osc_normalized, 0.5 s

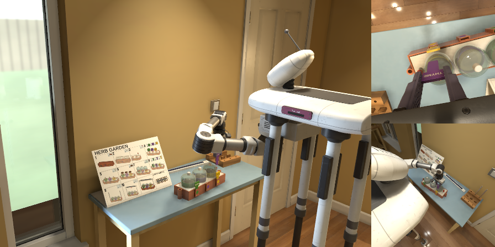R 562 34 202, 1 0 -100, -11 99 0, 35. Base. Camera -710 1349 900, 74 -62 -28, -64 -77 3

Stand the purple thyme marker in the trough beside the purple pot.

[-0.148, 0.514, -0.316, 0.005, -0.002, 0.047, 0.55, 0.000, 0.000, 0.000]
